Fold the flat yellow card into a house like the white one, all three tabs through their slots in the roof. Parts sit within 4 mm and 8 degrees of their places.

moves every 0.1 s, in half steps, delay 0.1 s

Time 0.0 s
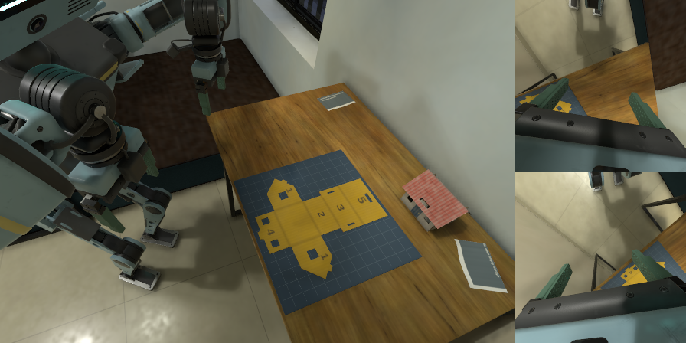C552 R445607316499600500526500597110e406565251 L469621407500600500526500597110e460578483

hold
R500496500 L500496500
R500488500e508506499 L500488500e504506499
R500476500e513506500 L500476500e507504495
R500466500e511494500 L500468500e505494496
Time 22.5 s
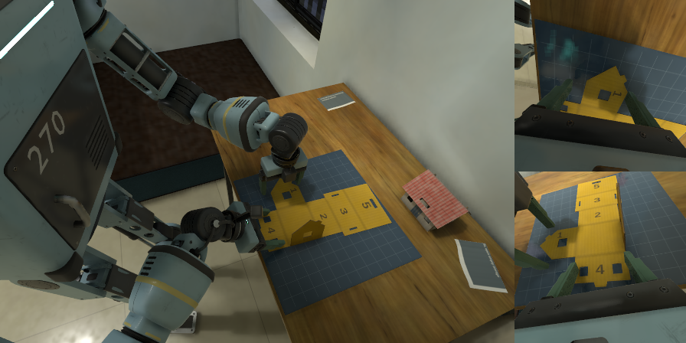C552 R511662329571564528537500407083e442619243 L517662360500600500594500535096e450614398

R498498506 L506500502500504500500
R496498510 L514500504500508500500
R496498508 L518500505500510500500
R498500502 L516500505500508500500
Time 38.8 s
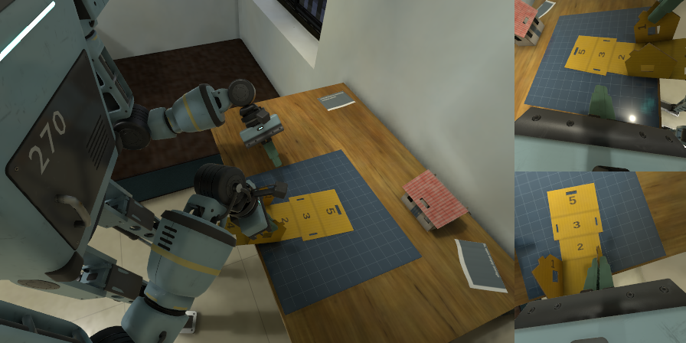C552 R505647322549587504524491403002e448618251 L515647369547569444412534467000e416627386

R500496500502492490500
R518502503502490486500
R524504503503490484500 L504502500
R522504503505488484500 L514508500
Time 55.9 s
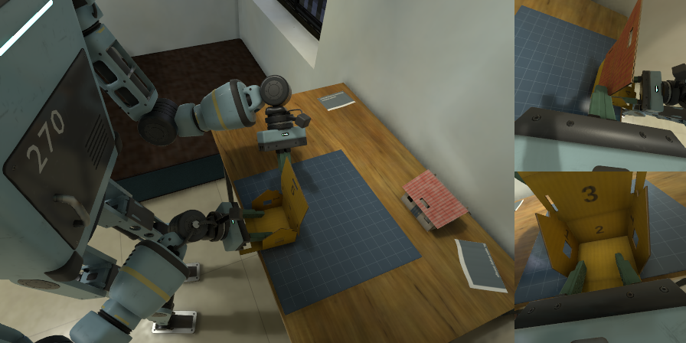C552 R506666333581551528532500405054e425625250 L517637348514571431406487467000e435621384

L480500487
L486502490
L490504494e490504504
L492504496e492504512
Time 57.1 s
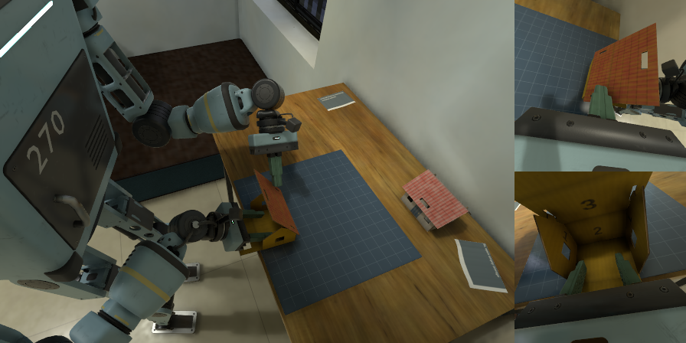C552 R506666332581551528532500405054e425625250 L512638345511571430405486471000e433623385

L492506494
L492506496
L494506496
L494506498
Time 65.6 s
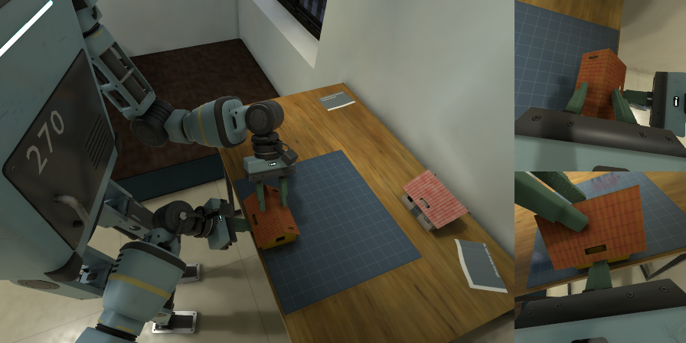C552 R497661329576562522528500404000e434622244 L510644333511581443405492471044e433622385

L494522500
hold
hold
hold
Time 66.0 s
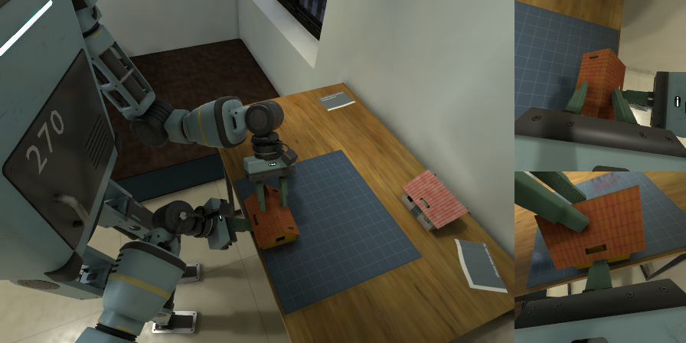C552 R497661329576562522528500404000e434622244 L510644333512581442405493470044e433623385

L490510498
L486500496
L484496495
L482492495
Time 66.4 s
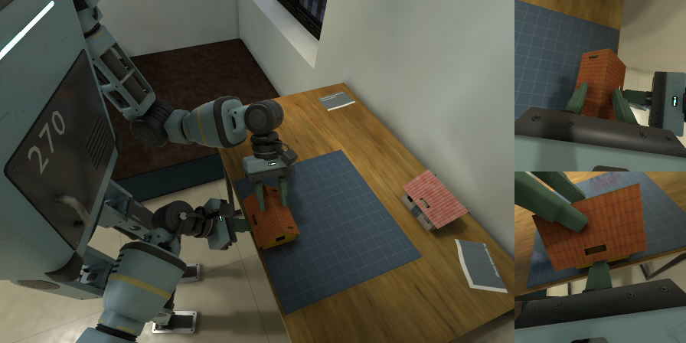C552 R497661329575562522528500404000e434622243 L509643333511582443405492470045e432623385

L484492493
L486494494
R498500498 L490498494
R490502496
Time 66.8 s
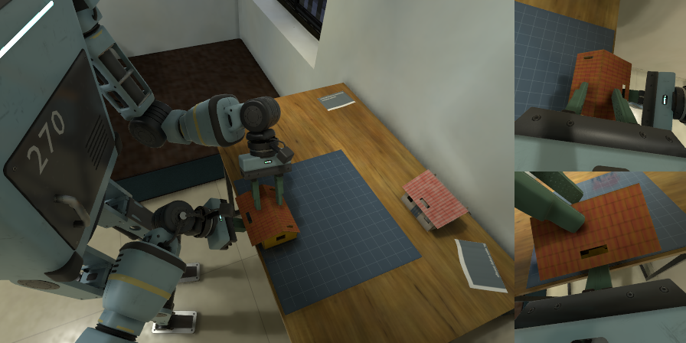C552 R497661329576561522528500404000e433622243 L506641333510582443405491470044e431623384

R480504495
R478506493
R478508493
R478510493
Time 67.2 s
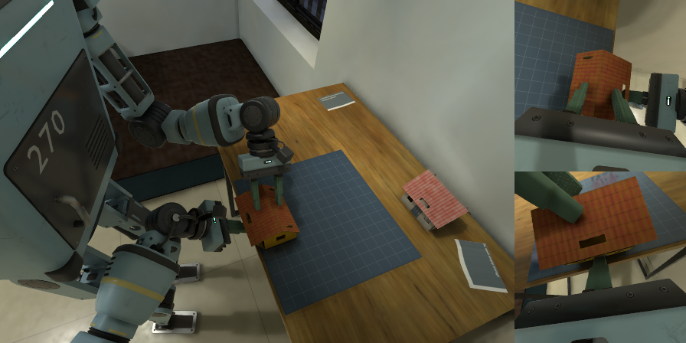C552 R493662328576561522528500404000e431622242 L506641333510582443405491470044e431623384

R476512493
R476512493 L496502498
R478510493 L496494498
R480508493 L498484498
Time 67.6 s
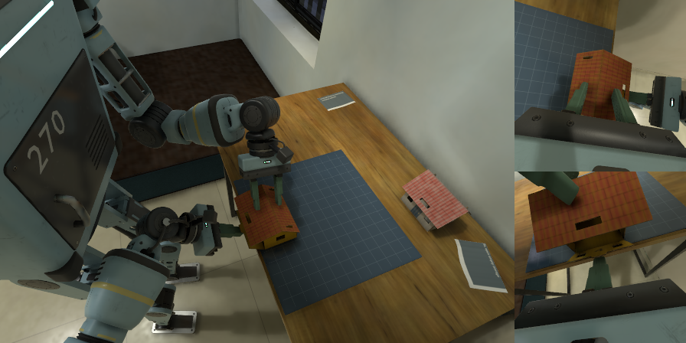C552 R488664326576561522528500404000e427622240 L506640333509582443405491470044e431623384

R488506496 L502468498e516494503
L504458500
L504464502
L502472500
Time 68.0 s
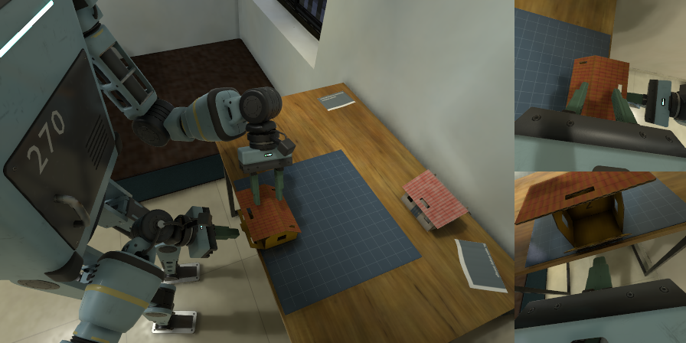C552 R486665326576561522528500404000e426622239 L506634333509582443405490471044e434622384

L500484500
hold
hold
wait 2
R502500498500496500500 L500510500500496500500
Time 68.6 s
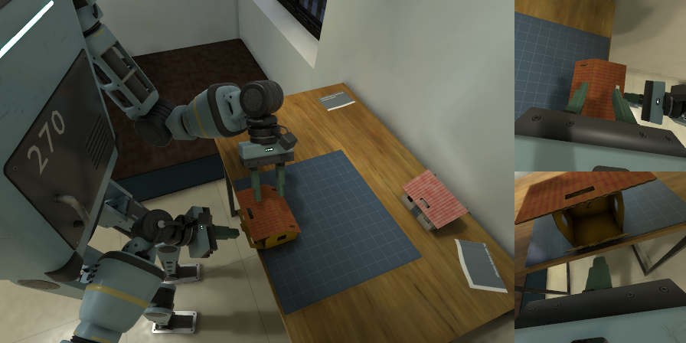C552 R486665326576561522528500404000e426622239 L506631333509582443405490471044e436621384

R504500498500492500500 L500518502500494500500
R506500498500492500500 L500520502500494500500
R504498500500494500500 L500518502500492500500
R502500500500496500500 L500512502
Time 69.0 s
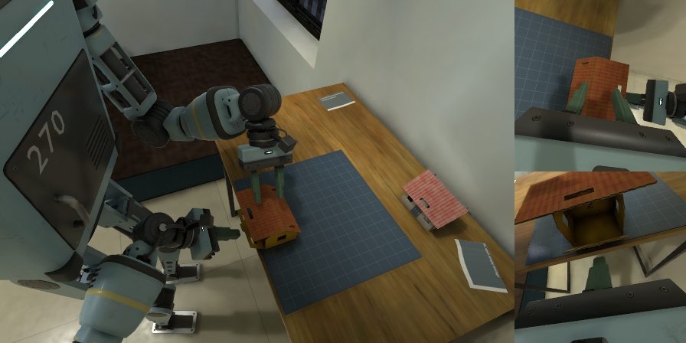C552 R487665325575561526533500406000e428621237 L507634333511582444406490467044e433622384

hold
L500502500
hold
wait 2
L502512502
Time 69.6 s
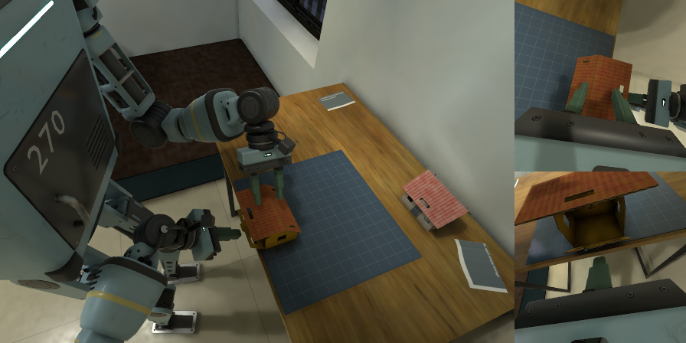C552 R487665325574561527534500406000e428621237 L507635333512582444407490465044e432622384

R504498502 L502524502
R522492509 L502528502500502500500
R543484515 L502522502
R541486515 L500514502
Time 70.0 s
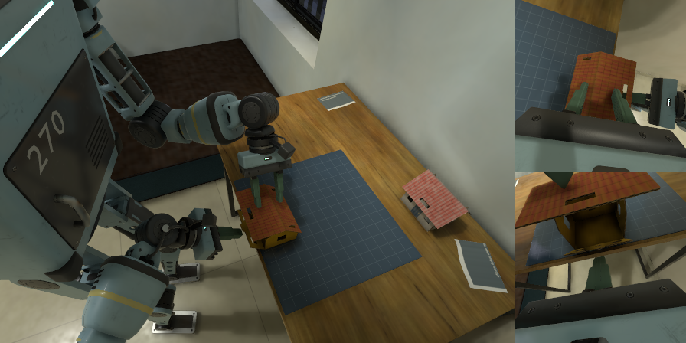C552 R491663326574561527534500406000e431621238 L507640333512582444406490466044e431623384

R528492511
R520494507
R518496505
R514498506
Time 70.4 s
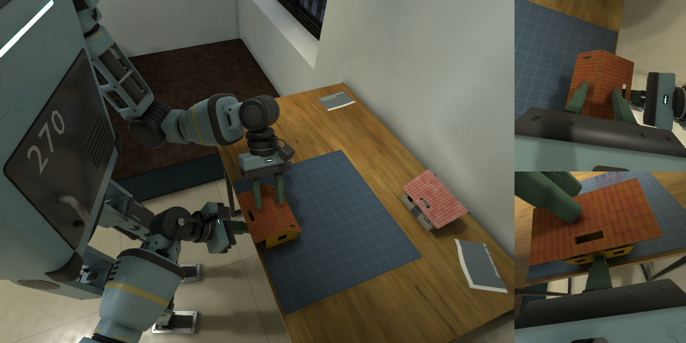C552 R497662328574561527534500406000e435620241 L507641333512582443406490466044e431623385

R510500506
R506500502
hold
R504500500500500500500
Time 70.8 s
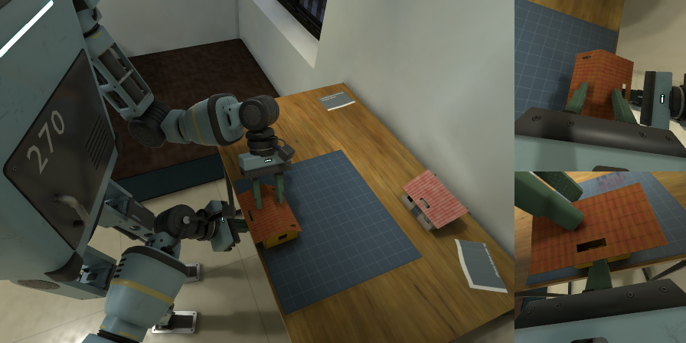C552 R498661329574561527534500406000e435620241 L507641334512582444406491466044e431623385

hold
hold
R504500502 L500506498
R506500502 L502508500
L504512500
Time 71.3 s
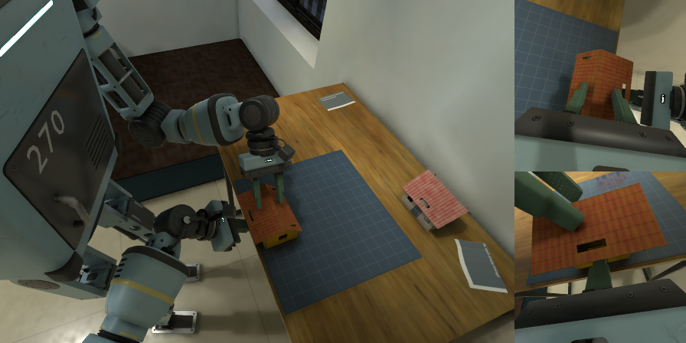C552 R498662329574562527534500406000e436620241 L508641334513582444406491466044e431623385

L506514502
L504514502
L504514502
L502512502
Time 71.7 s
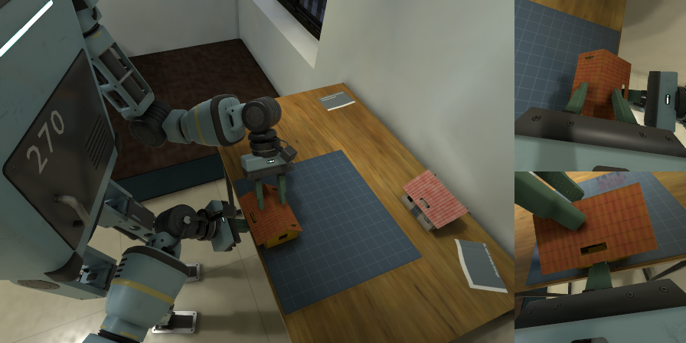C552 R498662329574562527534500406000e436620241 L509642334513581443406491466044e432623385

L502512502
L504510502
L504510502
L502510500
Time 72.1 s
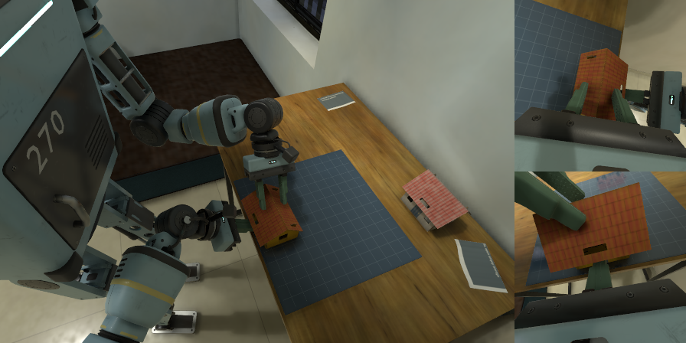C552 R498662329574562527534500406000e436620241 L510643334513581443406491466044e433623385

L500510500
L498510500
L498512500
hold
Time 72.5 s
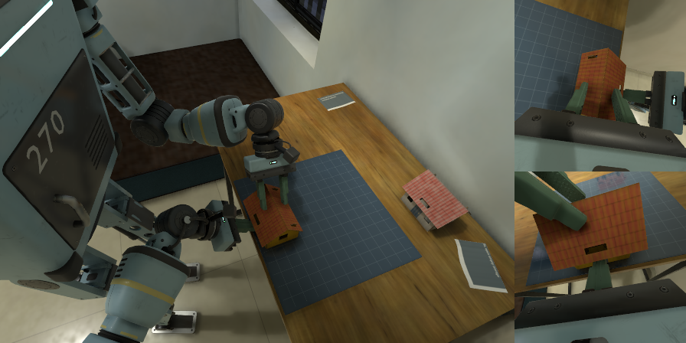C552 R498662329574562527534500406000e436620241 L510644335513581443406491466044e433623385

hold
hold
L496512500
L496514500
hold
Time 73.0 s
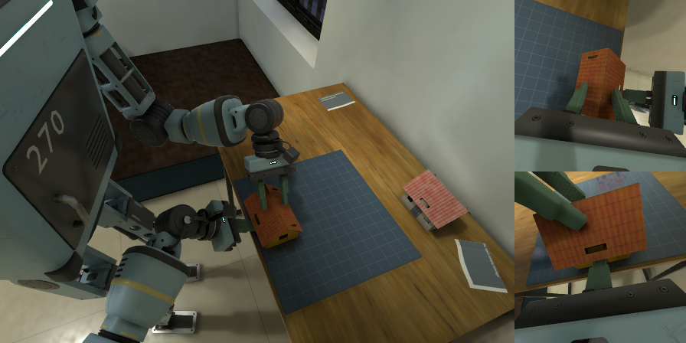C552 R498662329574562527534500406000e436620241 L510644335513581443406491466044e432623385

hold
hold
L496518498
L496520498
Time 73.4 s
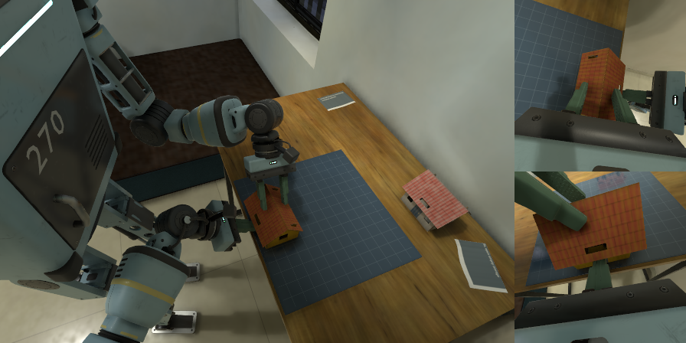C552 R498662329574562527534500406000e436620242 L511644335513581443406492466044e432623385

hold
hold
hold
L490506498
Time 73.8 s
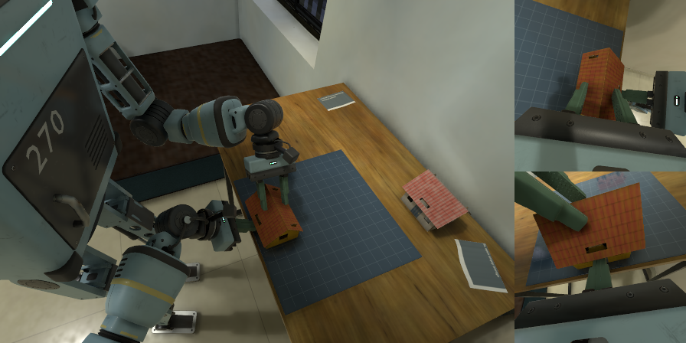C552 R498662329574562527534500406000e436620242 L511644335514581443406492466044e432623385

L488498496
L486492494
L484490493
L484492493
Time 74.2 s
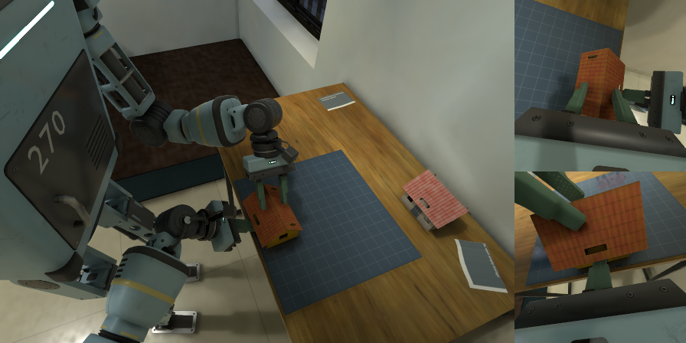C552 R498662329574562527534500406000e436620241 L509642334513582444406491466044e432623385

R502500500 L488492494
R496500496 L492496496
R486502494
R478504493
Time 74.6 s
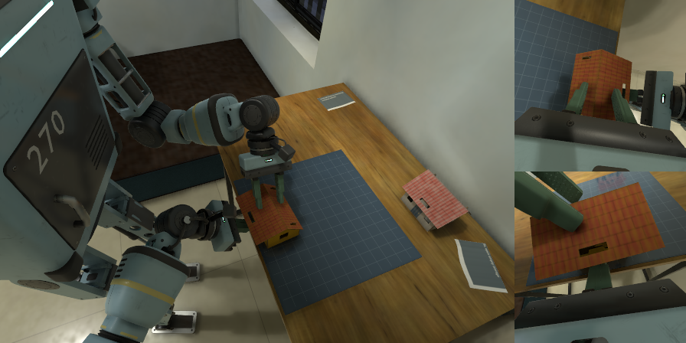C552 R498661329574561527534500406000e435620241 L507641334512582444406491466044e431623384

R478504493
R478506493 L498502498
R478510491
R478512491
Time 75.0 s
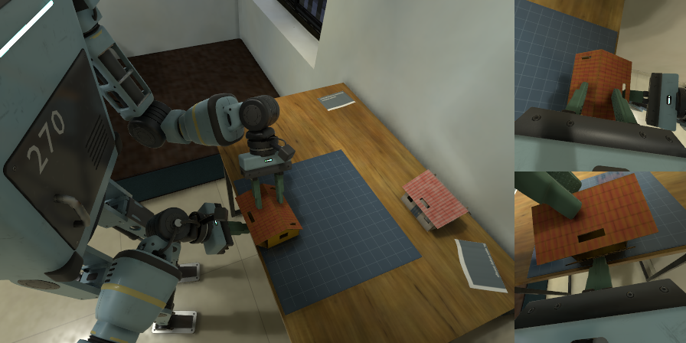C552 R493662327574561527534500406000e432621239 L507641334512582444406491466044e431623384

R478512493
R478512493 L498494498
R480508493 L500482498
R488504494 L502468500
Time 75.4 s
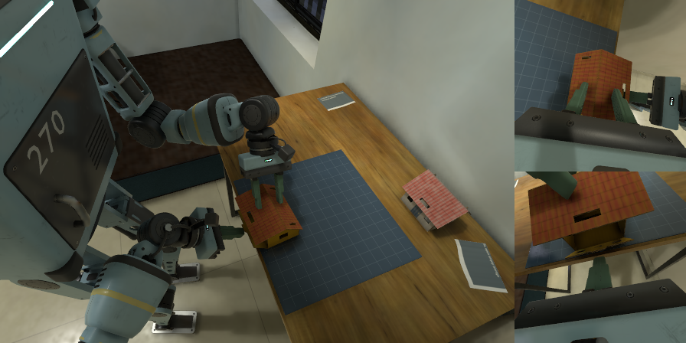C552 R488665325574561527534500406000e428621237 L507640333512582444406490466044e432623384

L502460502
L502462500
L504472500
L502486500
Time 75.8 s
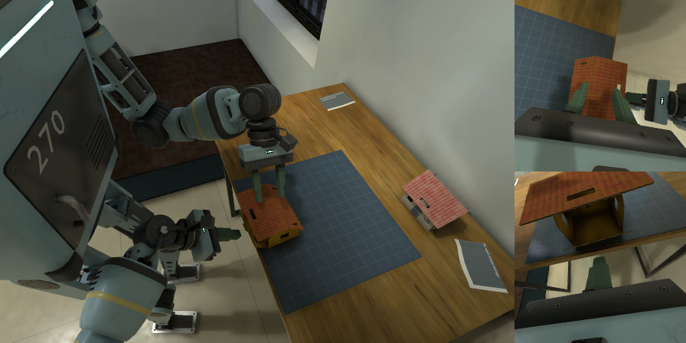C552 R487665325574561527534500406000e428621237 L507632334512582444406490466044e435622383

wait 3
L500500500
hold
hold
R504500500500496500500 L500510502500496500500
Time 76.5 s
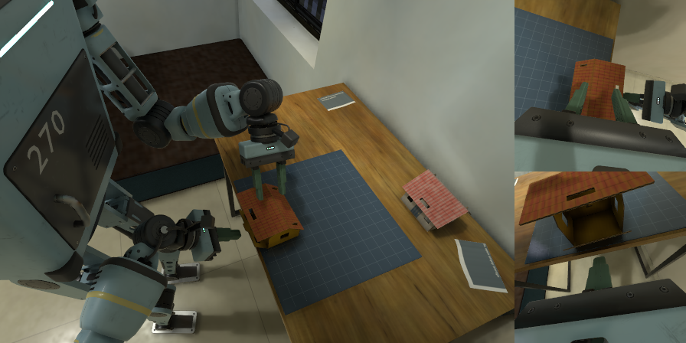C552 R487665325574561527534500406000e428621237 L508631334512582444406490466044e435621383

R506498500500494500500 L502520502500492500500e488506508
R508498498500492500500 L502524502500492500500
R508498500500492500500 L502520504500494500500
L500512502500496500500
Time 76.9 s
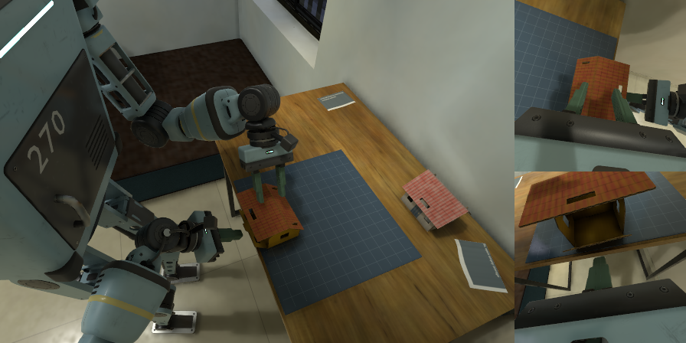C552 R489665325573561531539500408000e430619234 L508635334515582444408490461044e433622384

R500500498
hold
hold
hold
L500512500
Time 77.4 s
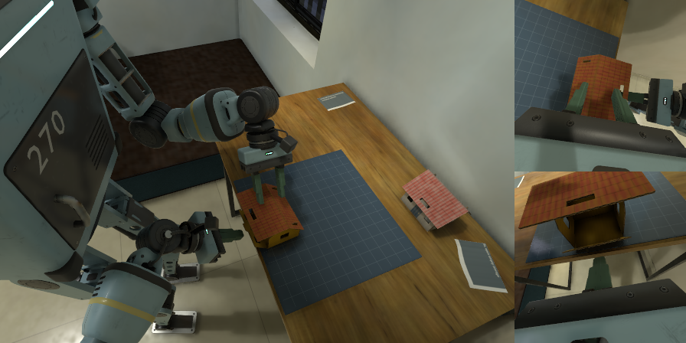C552 R489664325573561531539500408000e430619234 L508635334515582444409490461044e432623384

R504500502 L500524500
R522492511 L500526500
R541484519 L500520500
R541484517 L500512502
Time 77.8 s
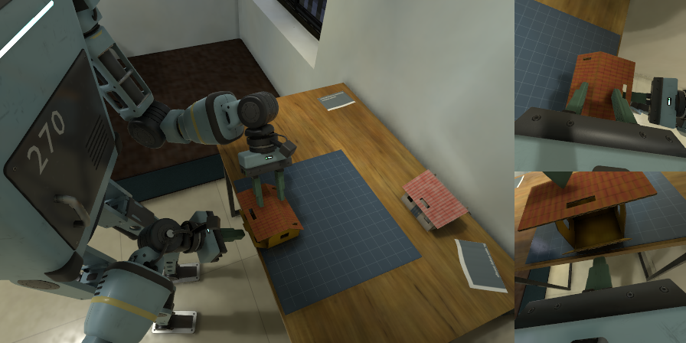C552 R492663326573561531540500408000e434619236 L508640334515582444409490461044e430623384

R528490513
R520494509 L498502500
R516498507
R514498506
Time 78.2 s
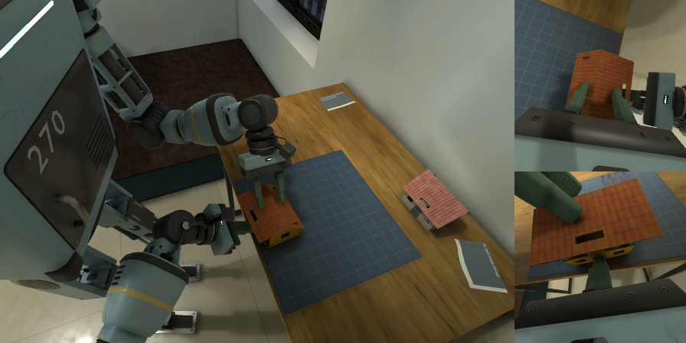C552 R498661329573561531539500408000e437619239 L508640334515582444409490461044e430623384

R510500504
R506500502
hold
hold
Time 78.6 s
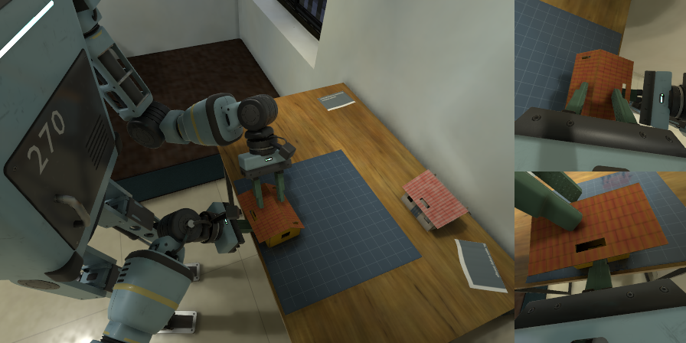C552 R499661329572562531539500408000e438619239 L508640334515582444409490460044e430623384

hold
R504500502 L500506500
L502508500
R504500502 L504510500
L506514502
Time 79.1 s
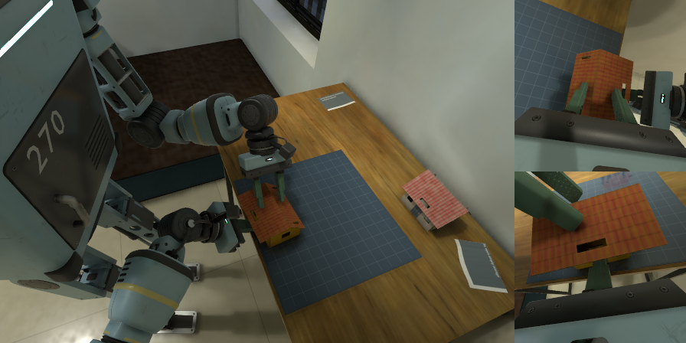C552 R500661330572562531539500408000e438619240 L509641335516582444409491461044e430623384

L506514502
L504514502
L504512502
L502512502
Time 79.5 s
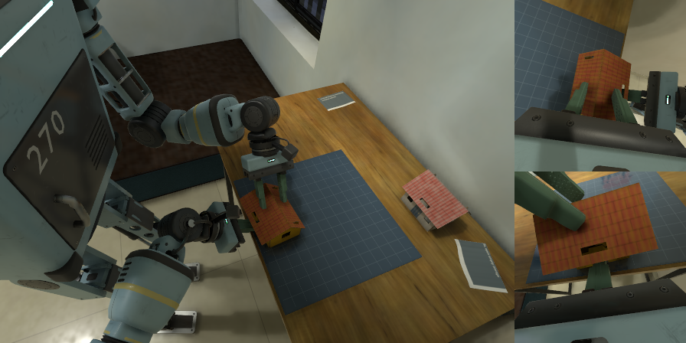C552 R500662330572562531539500408000e438619240 L510642335516581444409491461044e431623385

L504510504
L504510504
L502510502
L500510500
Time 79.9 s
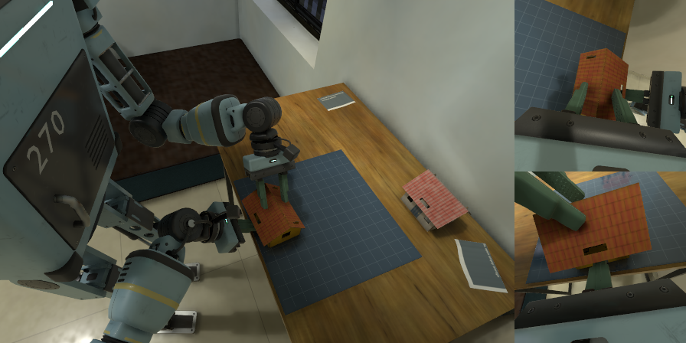C552 R500662330572562531539500408000e438619240 L511643335516581444409491461044e431623385

L500512500
hold
L500512500
hold
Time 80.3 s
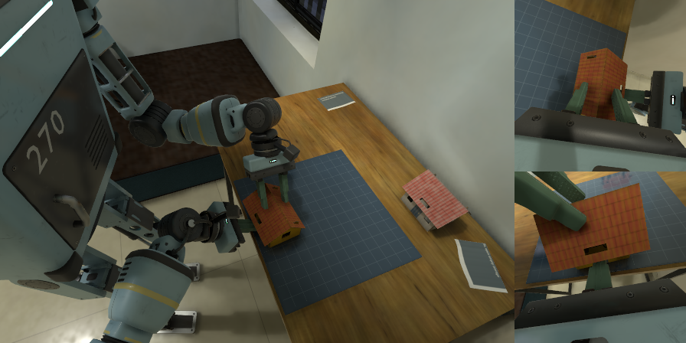C552 R500661330572562531539500408000e438619240 L511643335516581444408491461044e431623385

hold
hold
L498514500
L498516500
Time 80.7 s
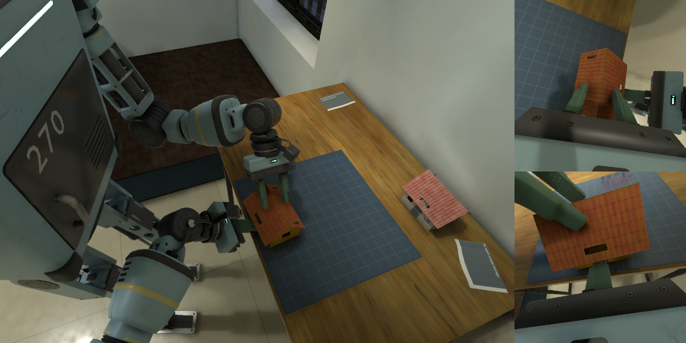C552 R500662330572562531539500408000e438619240 L511643335516581444408491461044e431623385

hold
hold
hold
hold
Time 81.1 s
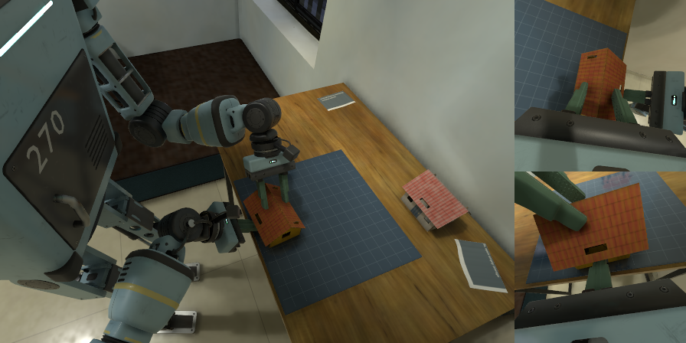C552 R500662330572562531539500408000e438619240 L511644335517581444408492461044e431623385

L498518500
L498520500
L496520500
hold
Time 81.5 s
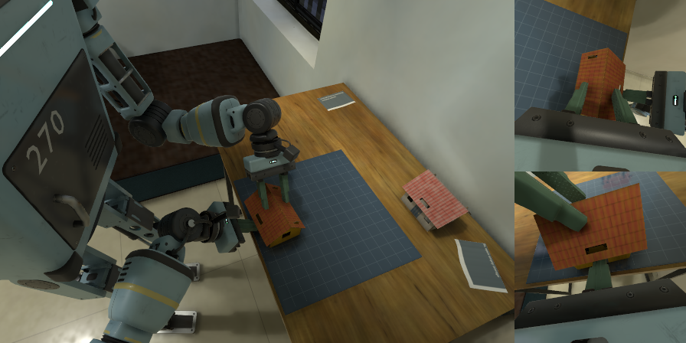C552 R500661330572562531539500408000e438619240 L511644336517581444408492461044e431623385

hold
L492508498
L490498496
L486492494
